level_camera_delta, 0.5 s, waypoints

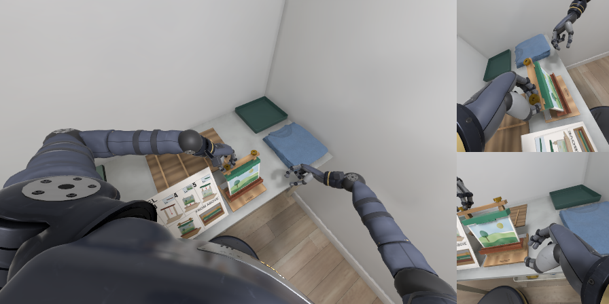R 283 642 297, -74 64 -18, -23 0 97, 25, tips 16 27 124, 23 68 126, 7 67 125, -10 40 66, -22 39 60. L -5 548 308, 10 98 -18, -76 -4 -65, 20, tips 16 -30 123, 24 -65 125, 6 -65 125, -10 -40 61, -21 -39 55. Base. Head 22 55. Camera 1586, 0 82 57, 100 0 0

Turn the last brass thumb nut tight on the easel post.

R500500500500500500499t500500500i500500500m500500500r500500500l500500500 L500499501505541491502t500502500i500499500m500499500r500500500l500500499 B500500500 E499500
